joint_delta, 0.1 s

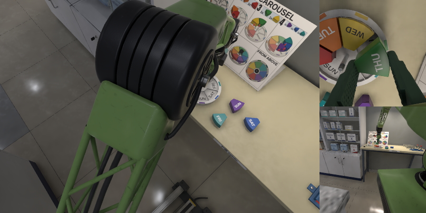R joints -3 49 82 0 46 -89, 1001 57 864, 5 0 -100, 100 5 5, 47. Torso joints 580. Base. Camera 469 -68 1596, 36 26 -90, 53 -84 -3

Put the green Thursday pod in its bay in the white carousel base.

R499503524496451503494 B500500500
